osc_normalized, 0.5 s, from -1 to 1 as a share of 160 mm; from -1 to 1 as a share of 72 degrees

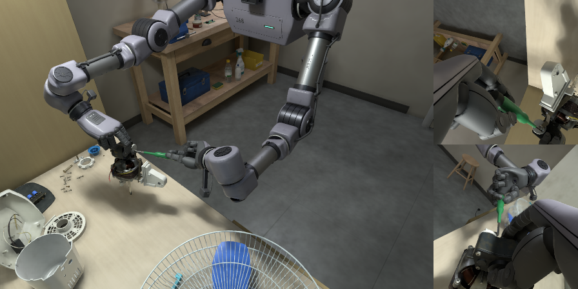R 630 -72 253, -5 19 -98, -32 93 20, 37, tips 16 15 124, 22 66 126, 5 69 125, -12 43 55, -28 40 51. L 544 58 244, 40 -92 -3, 70 28 65, 3, tips 15 -35 123, 21 -59 126, 5 -49 123, -12 -43 56, -28 -41 50. Base. Camera 889 581 797, -54 -53 -65, -67 74 -4

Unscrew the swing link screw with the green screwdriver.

[0.000, 0.000, 0.000, 0.000, 0.000, 0.000, 0.54, 0.000, 0.000, 0.000, 0.000, 0.000, -0.006, 0.000, 0.000, 0.000, 0.000, 0.000, 0.000, 0.000, 0.000, 0.000, 0.008, 0.004, 0.001, -0.239, 0.484, 0.012, 1.00, 0.009, 0.003, 0.005, 0.000, 0.006, -0.007, 0.000, 0.000, 0.000, 0.000, 0.000, 0.000, 0.000, 0.000, 0.000, 0.000, 0.000, 0.000]
